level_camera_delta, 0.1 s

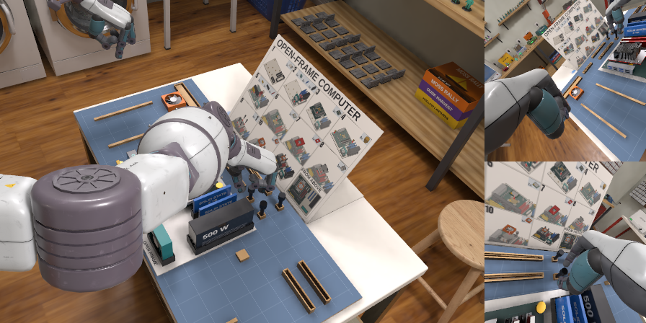R 93 857 676, 0 100 0, 100 0 2, 16, tips 21 33 153, 23 83 155, 9 55 93. L -287 742 1039, 0 100 1, -100 0 -9, 0, tips 30 -54 100, 26 -60 154, 8 -54 93. Camera 926, 6 75 66, 100 -8 0

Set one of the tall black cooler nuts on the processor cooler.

R500500500500500500494t500505501i500494500m499500499 L500500500t501500501i500500500m500500501
